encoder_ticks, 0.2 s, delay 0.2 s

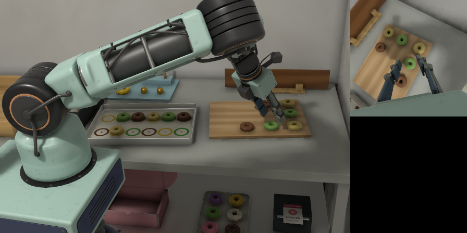R joints 83 68 65 104 -104 45 -112, 529 -380 63, 40 -29 -87, -60 -80 -1, 52. Torso joints 385. Camera -559 -437 664, 83 27 -49, 26 -96 -8
2991,2821,2788,3236,868,2563,776,52,385

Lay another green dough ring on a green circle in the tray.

2991,2822,2784,3237,860,2560,780,52,385
